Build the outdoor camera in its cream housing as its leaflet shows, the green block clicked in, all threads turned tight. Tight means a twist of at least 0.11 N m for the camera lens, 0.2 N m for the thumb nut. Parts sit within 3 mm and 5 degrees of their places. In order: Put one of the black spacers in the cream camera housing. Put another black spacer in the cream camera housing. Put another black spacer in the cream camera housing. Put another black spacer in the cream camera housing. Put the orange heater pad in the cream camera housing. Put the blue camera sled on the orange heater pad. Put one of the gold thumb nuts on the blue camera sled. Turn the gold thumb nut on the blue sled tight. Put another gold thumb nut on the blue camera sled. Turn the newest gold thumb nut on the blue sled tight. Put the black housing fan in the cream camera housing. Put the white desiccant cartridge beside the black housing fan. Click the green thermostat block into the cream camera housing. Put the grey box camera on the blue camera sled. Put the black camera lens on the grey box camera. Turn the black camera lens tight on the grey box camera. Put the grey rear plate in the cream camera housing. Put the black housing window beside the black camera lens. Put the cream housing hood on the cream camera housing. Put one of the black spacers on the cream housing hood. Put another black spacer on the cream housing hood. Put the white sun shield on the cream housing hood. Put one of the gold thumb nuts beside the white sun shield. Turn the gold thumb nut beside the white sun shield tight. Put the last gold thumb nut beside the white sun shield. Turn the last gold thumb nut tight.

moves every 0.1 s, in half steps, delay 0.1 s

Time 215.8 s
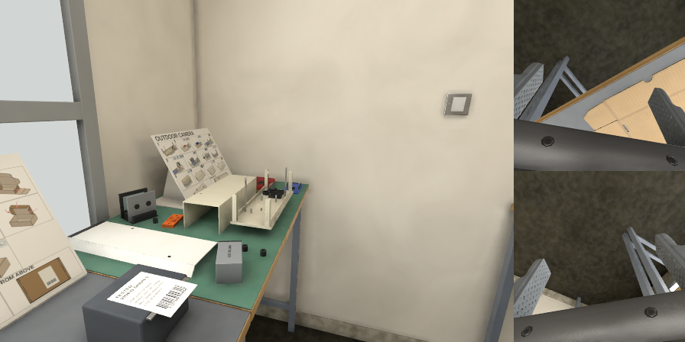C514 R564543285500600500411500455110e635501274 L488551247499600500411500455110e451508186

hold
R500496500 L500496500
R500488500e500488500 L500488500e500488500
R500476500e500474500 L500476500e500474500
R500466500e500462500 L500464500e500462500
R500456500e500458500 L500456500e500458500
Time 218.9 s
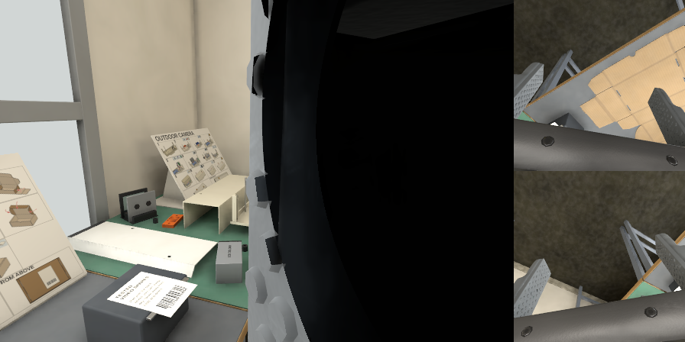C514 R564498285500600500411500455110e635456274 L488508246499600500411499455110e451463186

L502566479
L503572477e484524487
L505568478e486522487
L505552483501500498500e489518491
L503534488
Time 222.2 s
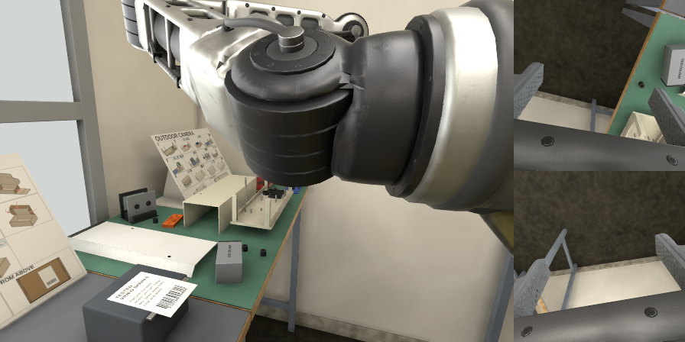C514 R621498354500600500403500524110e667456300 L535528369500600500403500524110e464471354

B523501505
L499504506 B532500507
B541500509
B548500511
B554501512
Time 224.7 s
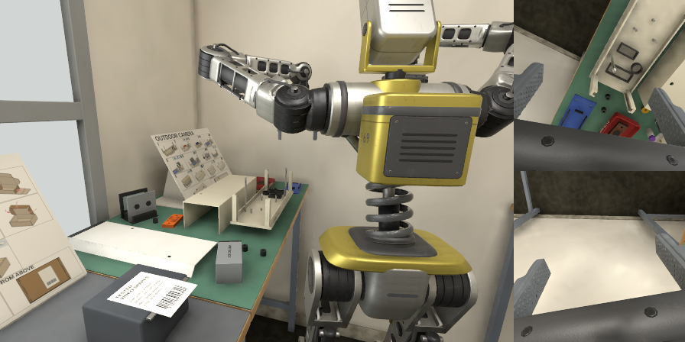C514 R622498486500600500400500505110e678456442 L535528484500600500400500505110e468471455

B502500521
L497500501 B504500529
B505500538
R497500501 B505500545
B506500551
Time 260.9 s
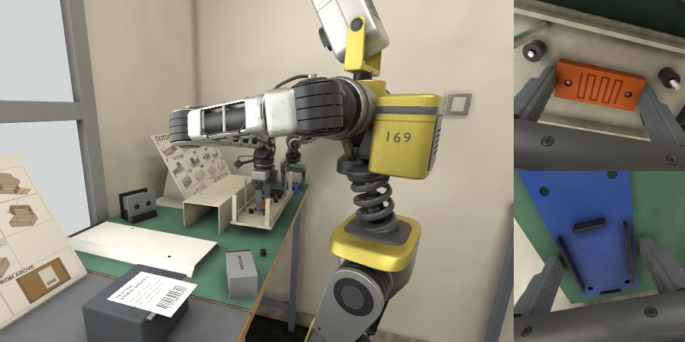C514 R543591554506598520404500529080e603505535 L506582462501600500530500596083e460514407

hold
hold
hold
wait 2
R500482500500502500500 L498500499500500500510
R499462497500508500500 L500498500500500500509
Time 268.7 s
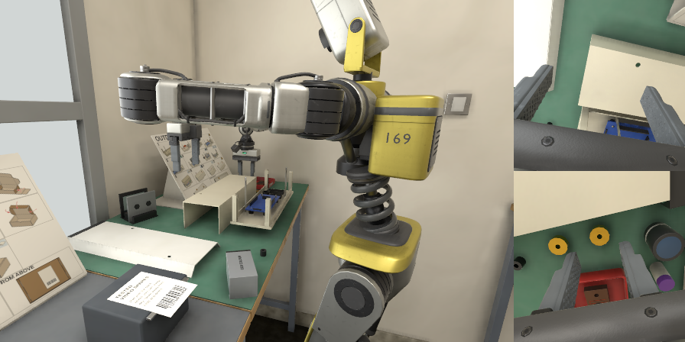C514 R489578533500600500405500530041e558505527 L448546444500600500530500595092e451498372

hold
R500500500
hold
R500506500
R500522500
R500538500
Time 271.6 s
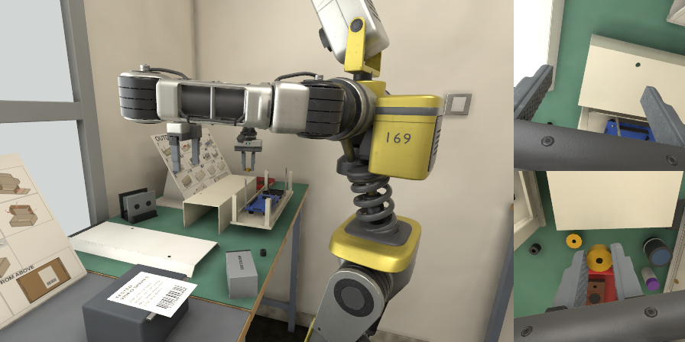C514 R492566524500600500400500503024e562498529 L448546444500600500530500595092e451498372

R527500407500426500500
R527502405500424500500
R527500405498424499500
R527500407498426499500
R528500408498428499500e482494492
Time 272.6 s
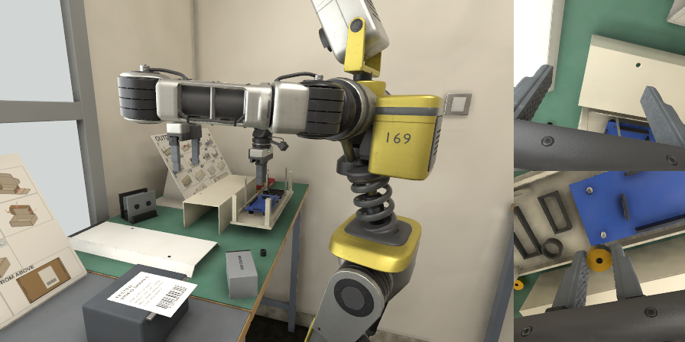C514 R505569480500600500467500406024e557498527 L448546444500600500530500596092e451498372

R500520500
hold
hold
hold
R500506500
R500514500
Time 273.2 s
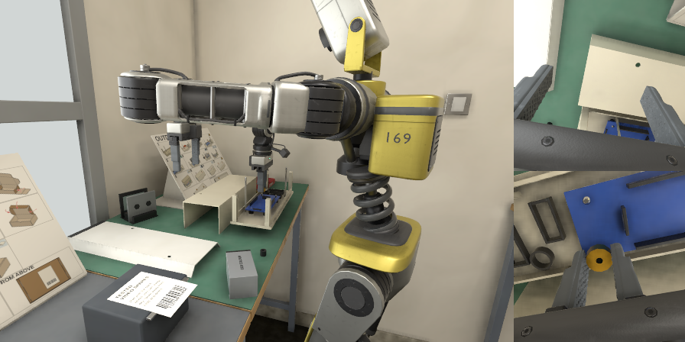C514 R505574479500600500470500405024e556500526 L448546444500600500530500595092e451498372

R500516500
R500514500
R500510500
hold
hold
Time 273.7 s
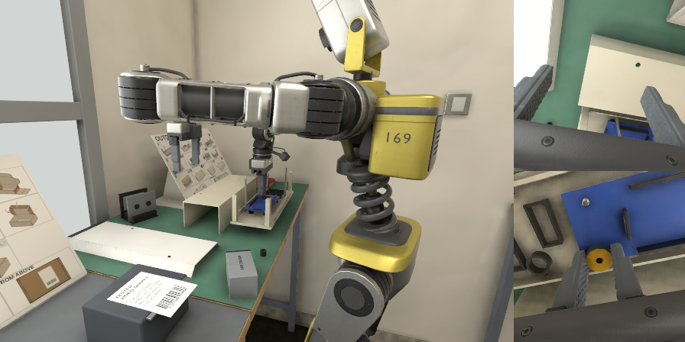C514 R505576479500600500470500405024e556502526 L448545444500600500530500595092e451498372

R499504502500548500500
R499504502500596500500
R499504502500618500500
R499504502500620500500
R499504502500622500500e500502500
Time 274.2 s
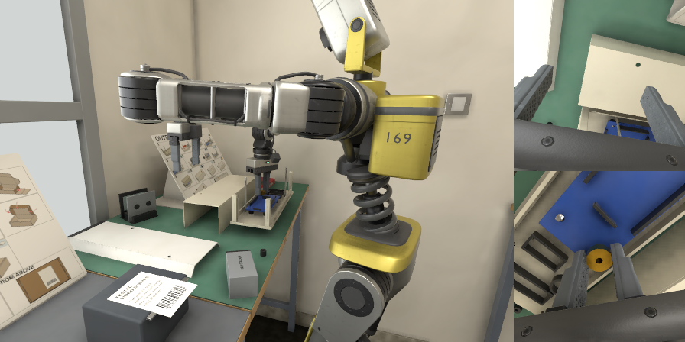C514 R505576479500600500418500442024e556503526 L448546444500600500530500595092e451498372

R499504502500622500500
R499504502500620500500
R499504502500620500500
R499504502500620500500
R500504500500620500500
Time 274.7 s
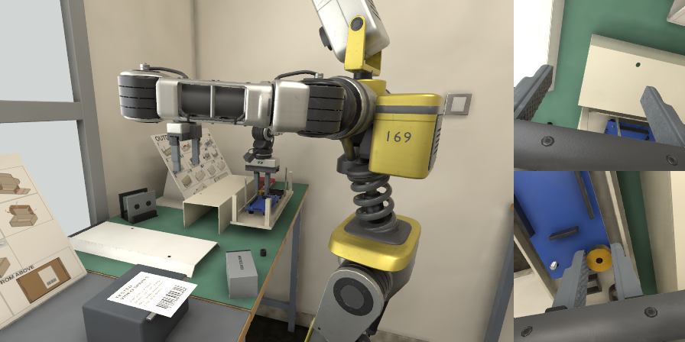C514 R505576479500600500411500546024e557505526 L448546444500600500530500595092e451497372

R500504500500620500500
R500504500500620500500e502508501
R500504500500620500500
R500504500500620500500
R500502500500622500500
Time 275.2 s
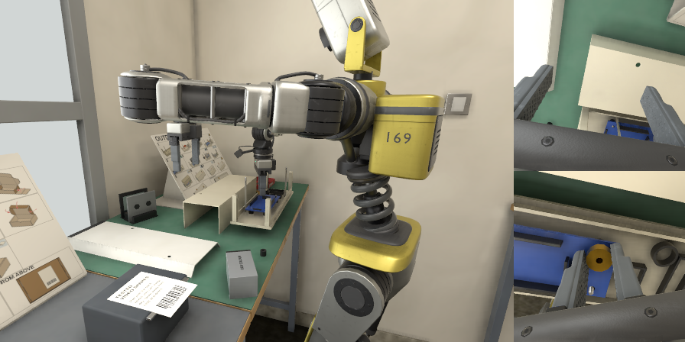C514 R505577479500600500499500600024e557507526 L448546444500600500530500596092e451498372

R500502500500622500500e502504501
R500502500500620500500
R500502500500618500500
R500502500500618500500
R500502500500620500500
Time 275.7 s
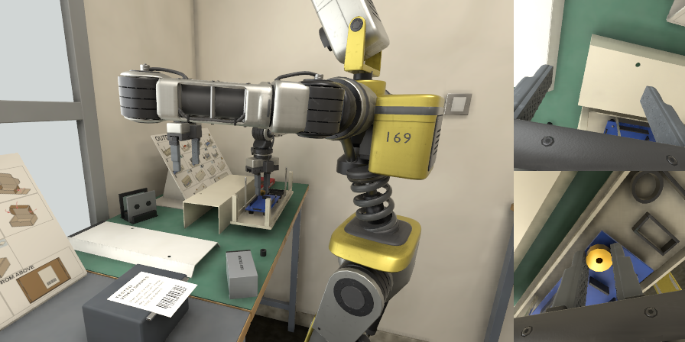C514 R505577479500600500588500547024e558509527 L448545444500600500530500595092e451498372

R500502500500620500500
R500502500500612500500
R500502500500572500500
hold
hold
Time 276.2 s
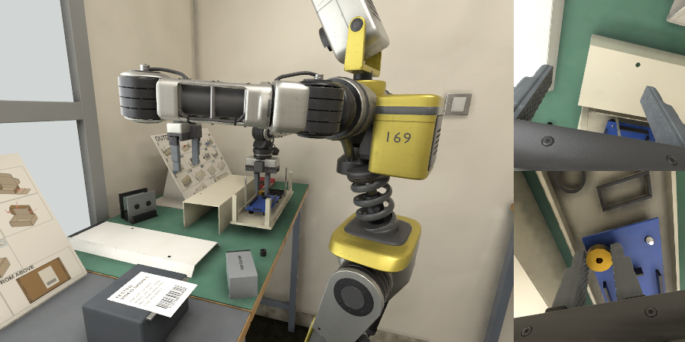C514 R505577479500600500593500464024e559513526 L448546444500600500530500595092e451498372

hold
R500502500500450500510e497486501
R500502500500400500508
R500502500500380500500
R500500500500378500500
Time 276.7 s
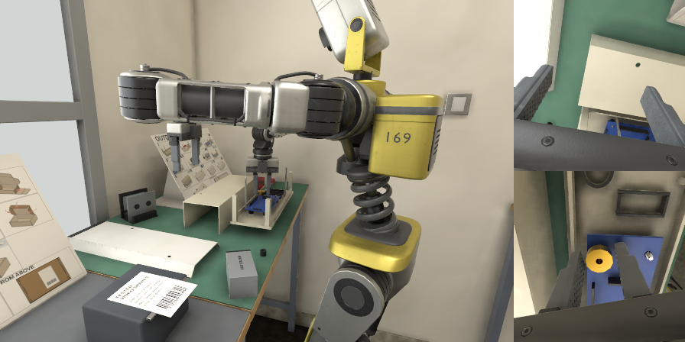C514 R505577479500600500600500508032e558511526 L448546444500600500530500595092e451498372

R500500500500378500500
R498500499500378500500
R500500500500378500500
R500500500500378500500e497482501
R500500500500380500500
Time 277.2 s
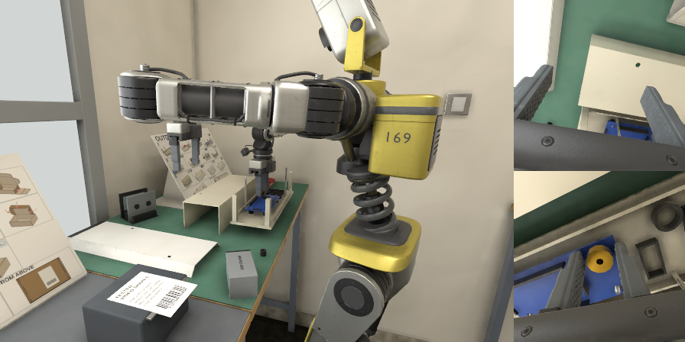C514 R505577479500600500537500593032e558509526 L448546444500600500530500595092e451498372

R500498500500380500500
R500498500500378500500
R500500500500378500500
R500500500500378500500
R499500502500378500500
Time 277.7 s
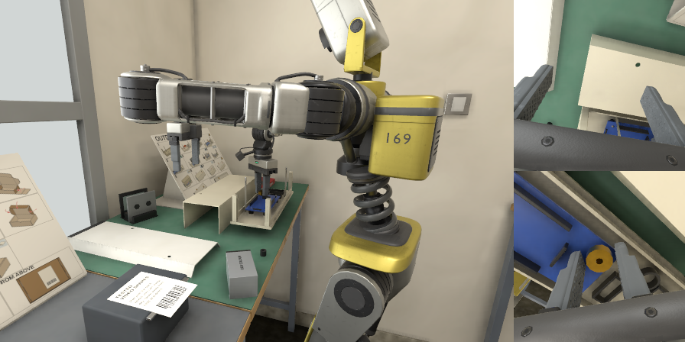C514 R505577479500600500442500581032e557506526 L448545444500600500530500595092e451498372

R500500500500378500500e496484498
R500500500500380500500
R500500500500380500500
R500502500501378498500
R500500500500378500500
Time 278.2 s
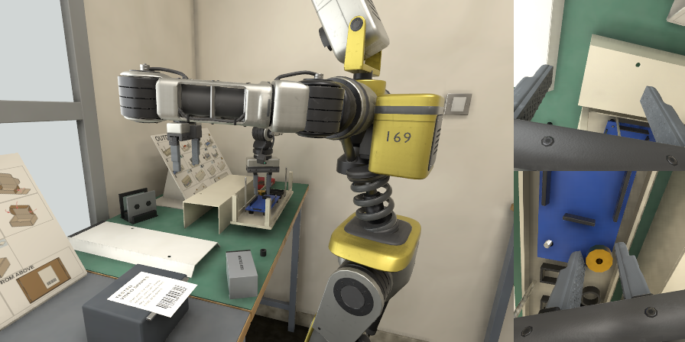C514 R505577479500600500403500474032e556504526 L448546444500600500530500595092e451497372

R500500500500378500500
R500500500500378500500
R500500500500378500500
R500500500500378500500e496490500
R500500500500394500484
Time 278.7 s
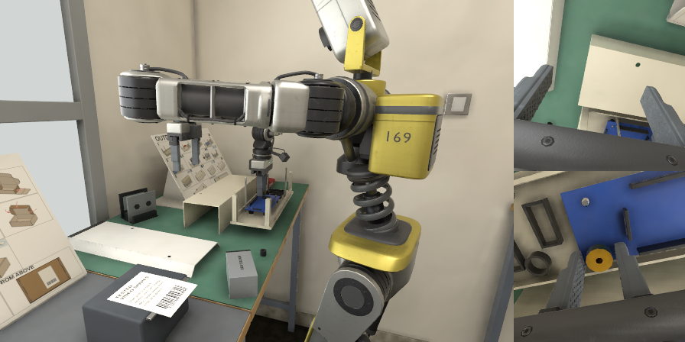C514 R505577479500600500481500402032e556503526 L448546444500600500530500595092e451497372

R500500500500478500500
R500500500500566500500
R500500500500612500500
R500500500500622500500e500504500
R500500500500622500500
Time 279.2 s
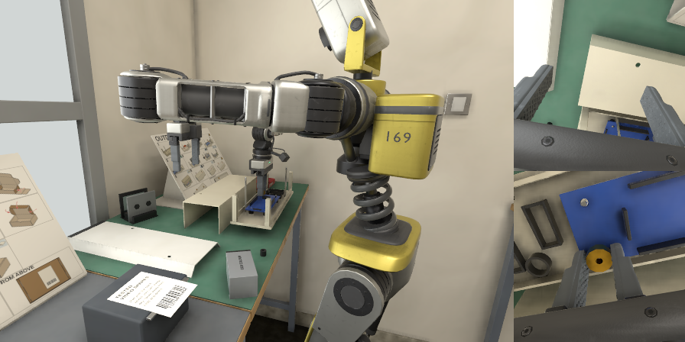C514 R505577479500600500458500409024e556503526 L448546444500600500530500595092e451497372

R500500500500622500500
R500500500500622500500
R500500500500622500500e500502500
R500500500500622500500
R500500500500622500500
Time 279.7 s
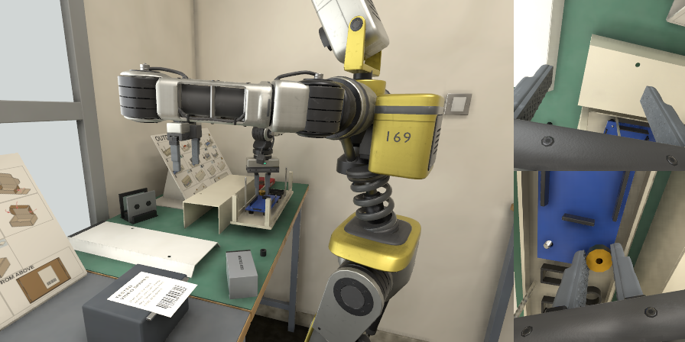C514 R505577479500600500401500486024e556504526 L448545444500600500530500595092e451497372

R500500500500622500500
R500498500500622500500
R500498500500622500500e500502500
R500498500500622500500
R500498500500622500500
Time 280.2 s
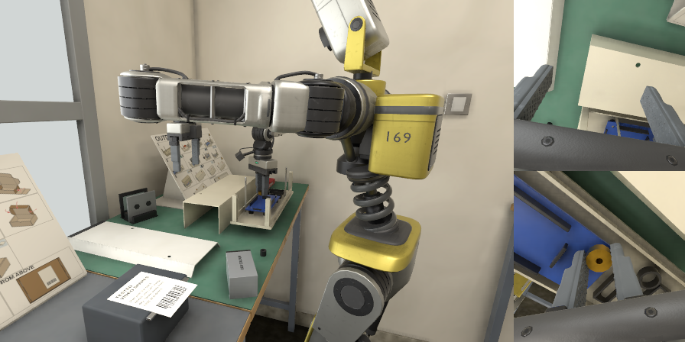C514 R505577479500600500453500588024e557506526 L448546444500600500530500595092e451498372

R500498500500622500500
R499498502500620500500
R499498502502620501500
R499498502502622501500
R499498502500622500500e504506502
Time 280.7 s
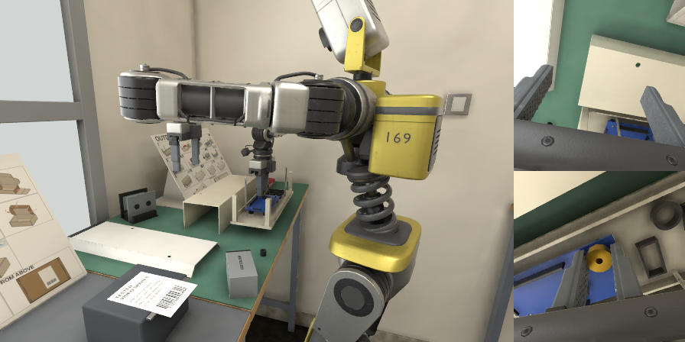C514 R505577479500600500558500582024e557509526 L448545444500600500530500595092e451498372

R499498502500622500500
R499498502502622501500
R499498502502622501500
R499498502502614501500
R499498502500574500500
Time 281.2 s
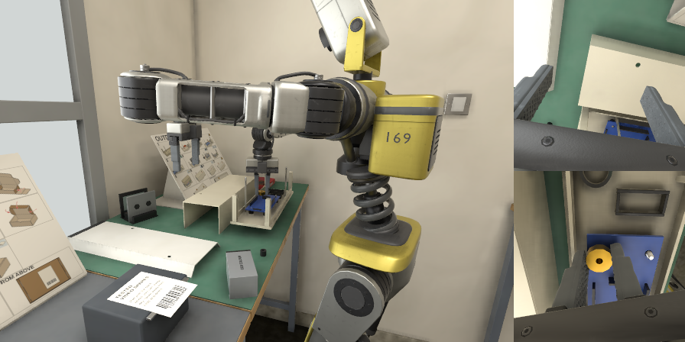C514 R505577479500600500600500496024e558512526 L448546444500600500530500595092e451498372

hold
hold
hold
R499498502502450501510e497486501
R499498502502400501508
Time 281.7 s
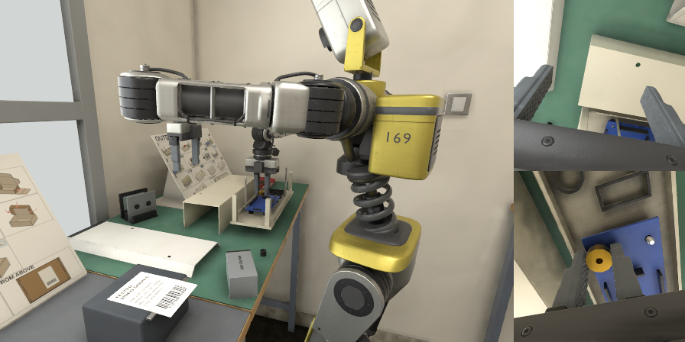C514 R505577479500600500594500467024e558513526 L448546444500600500530500595092e451498372

R500498500500378500500
R501500498498378499500
R501502498500378500500
R500502500500378500500e497482501
R500500500500378500500
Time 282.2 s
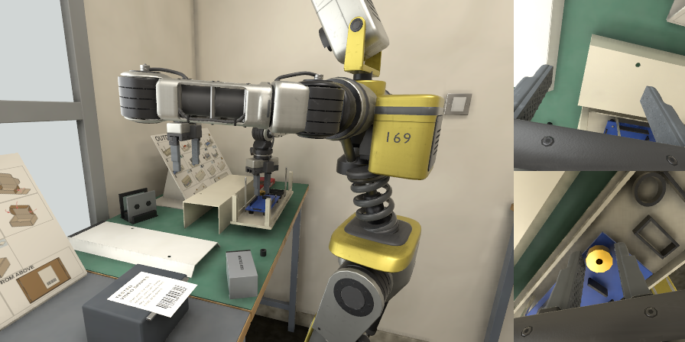C514 R505577479500600500580500560032e558510527 L448546444500600500530500595092e451498372

R500498500500380500500
R501500498500378500500
R500500500500378500500
R500500500500378500500
R500500500500380500500
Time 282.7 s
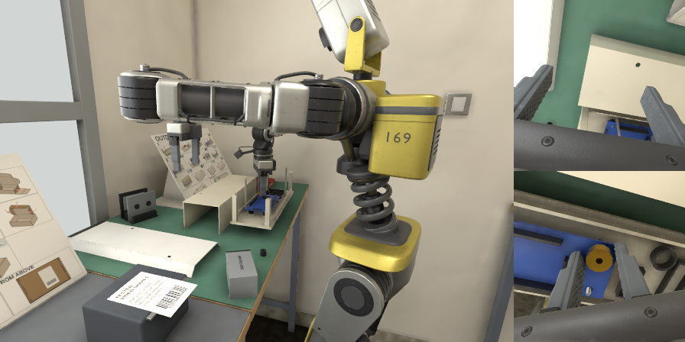C514 R505577479500600500472500596032e557507526 L448546444500600500530500595092e451498372

R500500500500378500500e494484498
R500500500500378500500
R500500500500378500500
R500500500500378500500
R500500500500380500500
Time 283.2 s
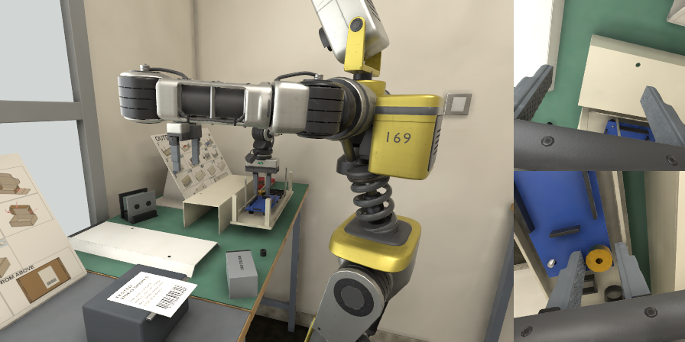C514 R505577479500600500401500517032e556504526 L448546444500600500530500595092e451498372

R500500500500380500500
R500500500500378500500
R500500500500378500500
R500500500500378500500e496488498
R500500500500378500500
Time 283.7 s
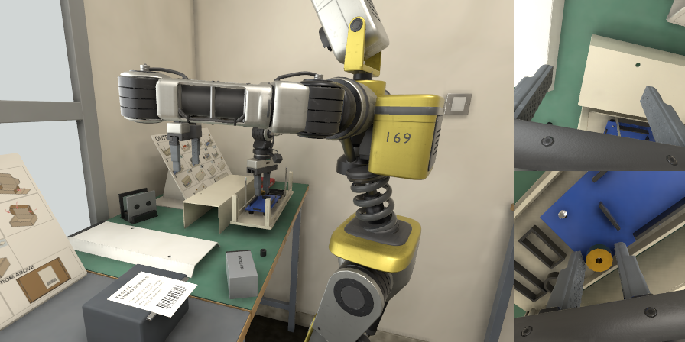C514 R505577479500600500440500420032e556503526 L448546444500600500530500595092e451498372

R500500500500378500500
R500500500500394500484
R500498500502478501500
R500500500502566501500
R500500500500612500500e499500502
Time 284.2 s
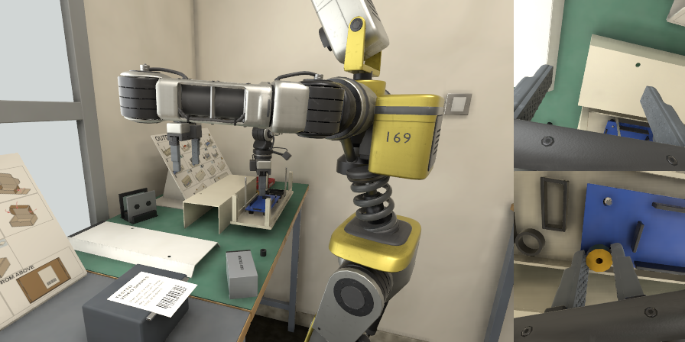C514 R505577479500600500500500400025e556502526 L448546444500600500530500595092e451498372

R500500500500622500500
R500500500500622500500
R500500500500622500500
R500498500500622500500
R500498500499622502500
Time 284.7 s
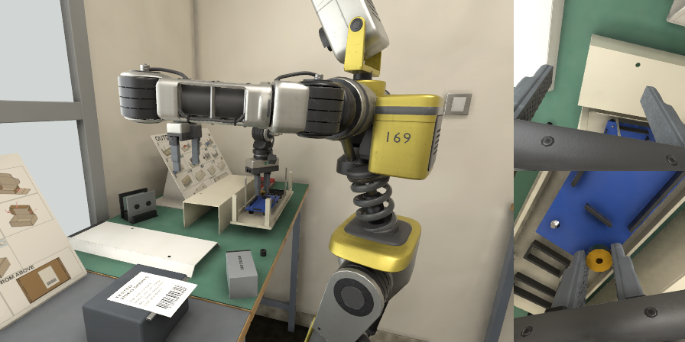C514 R505577479500600500411500455025e556503526 L448546444500600500530500595092e451498372

R500498500499622502500e502500501
R500498500500622500500
R500498500500622500500
R500498500499622502500
R500498500499622502500
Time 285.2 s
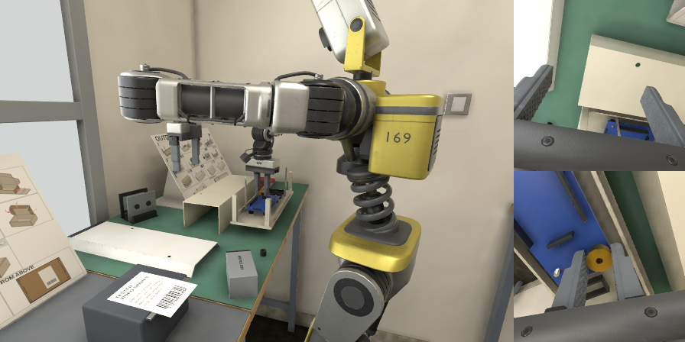C514 R505577479500600500420500560025e556505526 L448546444500600500530500595092e451498372

R500498500500622500500
R500498500500620500500
R500498500500620500500e502504501
R500498500500622500500
R499498502500622500500
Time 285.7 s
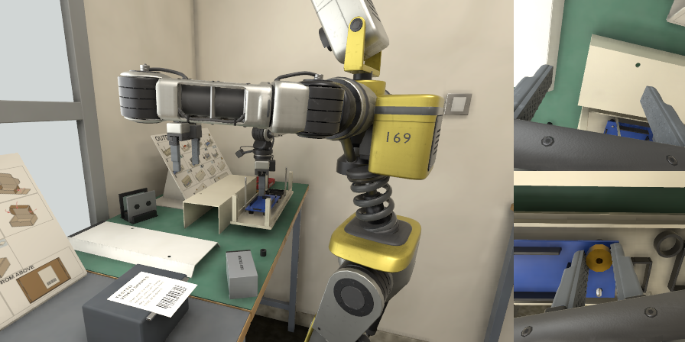C514 R505577479500600500517500599025e557508526 L448546444500600500530500595092e451498372

R499498502500622500500
R499498502500622500500
R499498502500622500500e502504501
R499498502500622500500
R499498502500622500500
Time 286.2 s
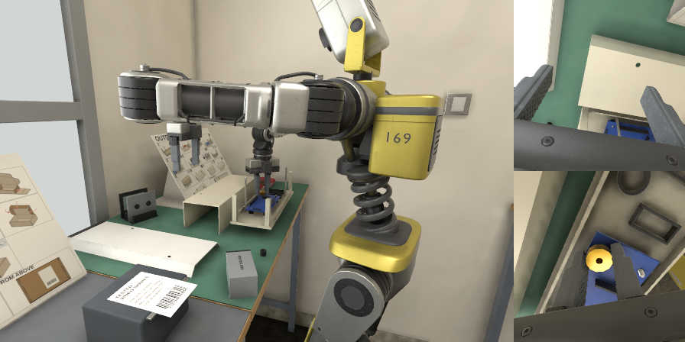C514 R505577479500600500596500528025e558510526 L448546444500600500530500595092e451498372

R499498502500614500500
R499498502500572500500
R499498502500528500500
hold
hold
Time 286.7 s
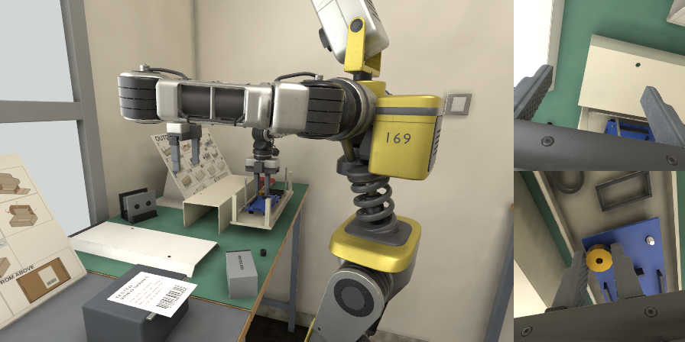C514 R505577479500600500593500464025e558513526 L448546444500600500530500595092e451498372

R499498502500450500510
R499498502500400500507
R500498500500378500500e496480500
R501500498500378500500
R501500498502378501500
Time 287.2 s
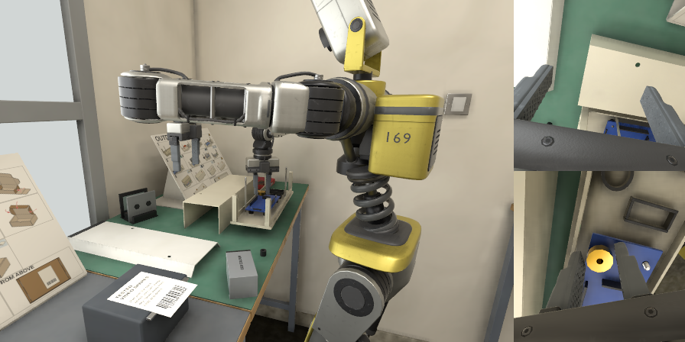C514 R505577479500600500595500530032e558511527 L448545444500600500530500595092e451498372

R500500500500378500500
R500500500501378498500
R500500500500380500500
R500500500500380500500
R502500501500378500500e496486498
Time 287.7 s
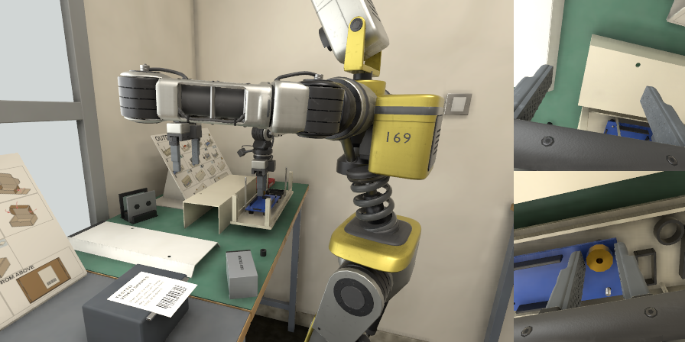C514 R505577479500600500516500599032e557508526 L448546444500600500530500595092e451498372

R500500500500378500500
R500500500500378500500
R500500500500378500500
R500500500500378500500
R500500500500378500500
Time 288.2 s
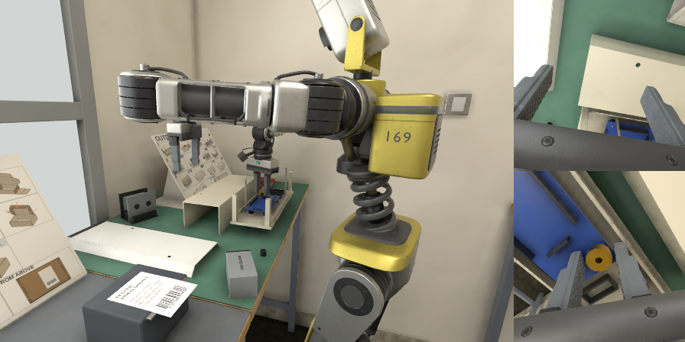C514 R505577479500600500418500558032e557506526 L448546444500600500530500595092e451497372

R500500500501378498500e494486498
R500500500501380498500
R500500500500380500500
R500500500500378500500
R500500500500378500500
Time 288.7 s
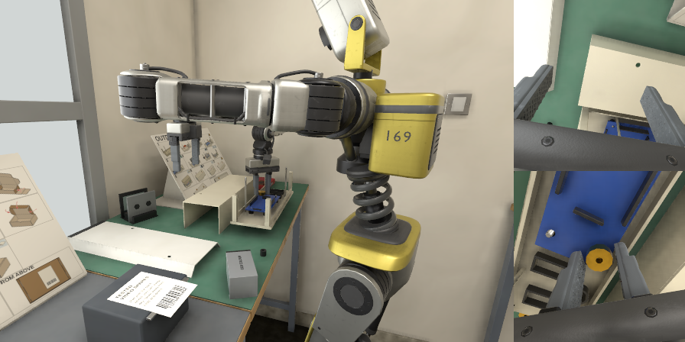C514 R505577479500600500412500453032e556503526 L448546444500600500530500595092e451497372

R500500500500378500500
R500500500500378500500
R500500500501378498500
R500500500501394498484e494490498
R500500500500478500500
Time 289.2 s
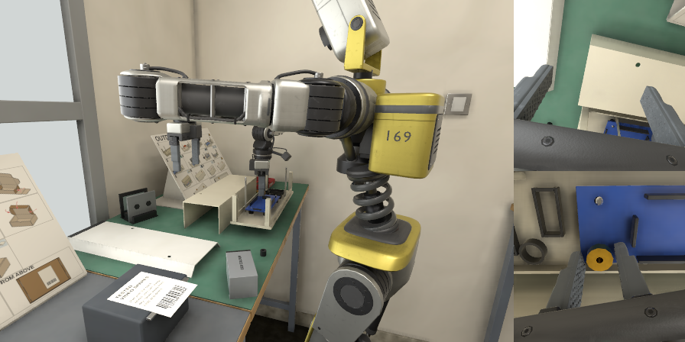C514 R505577479500600500502500400032e556502526 L448546444500600500530500595092e451497372

R500500500500566500500
R500500500500612500500
R500500500500622500500e499502502
R500500500500622500500
R500500500500622500504
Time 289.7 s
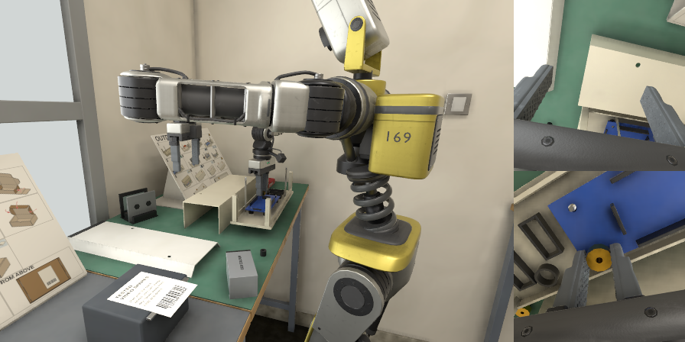C514 R505577479500600500439500421023e556502526 L448546444500600500530500595092e451497372

R500500500500622500500
R500500500500622500500
R500498500502622501500
R500498500502622501500
R500498500499622502500e504502502
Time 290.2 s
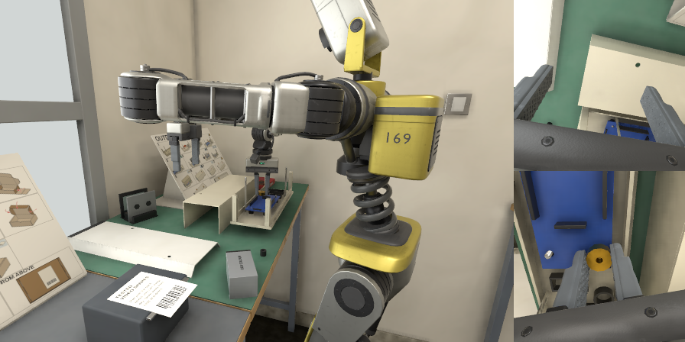C514 R505577479500600500402500519023e556505526 L448546444500600500530500595092e451498372

R500498500499622502500
R500498500502622501500
R500498500502622501500
R500498500500620500500
R500498500500620500500e502504501
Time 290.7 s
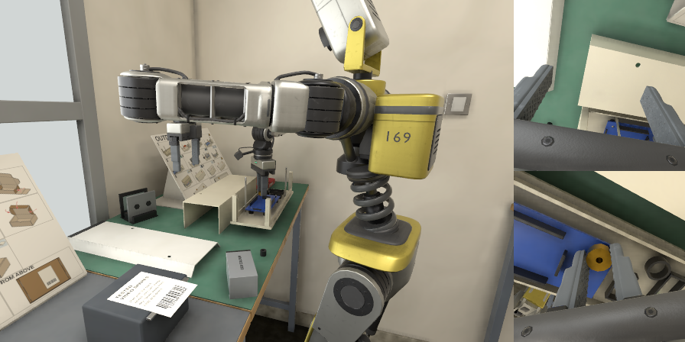C514 R505577479500600500463500593023e557507526 L448546444500600500530500595092e451497372

R499498502500622500500
R499498502502622501500
R499498502502622501500
R499498502500622500500
R499498502500622500500e502504501
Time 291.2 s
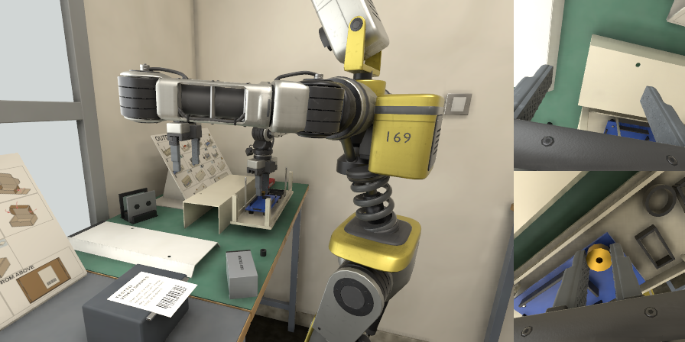C514 R505577479500600500574500567023e558509526 L448546444500600500530500595092e451497372

R499498502500622500500
R499498502502622501500
R499498502502614501500
R499498502500572500500
R499498502500528500500
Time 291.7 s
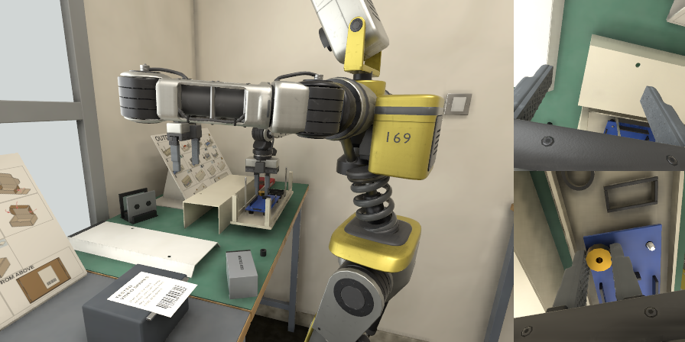C514 R505577479500600500595500469023e558512526 L448546444500600500530500596092e451498372

hold
hold
R499498502500450500510
R499498502500400500509
R501500498500378500500e496482500
